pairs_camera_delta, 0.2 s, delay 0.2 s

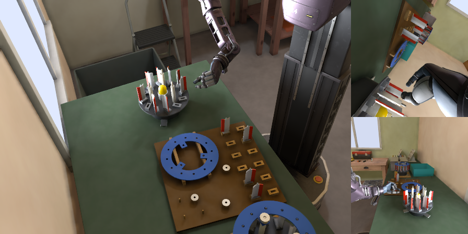R 84 -127 1288, -92 38 5, 23 65 -73, 7, tips 13 26 104, 13 53 105, 6 37 62, -8 33 55, -18 32 50. Base. Camera 1853, -9 -68 -73

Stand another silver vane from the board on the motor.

position x=+14 y=+17 z=-21 rotation rx=+5.2 ry=+12.3 rz=-10.0 grip=+1 thumb thumb_x=+0 thumb_y=+0 thumb_z=+0 index index_x=+0 index_y=+0 index_z=+0 middle middle_x=+0 middle_y=+0 middle_z=+0 ring ring_x=+0 ring_y=+0 ring_z=-1 little little_x=+0 little_y=+0 little_z=+0
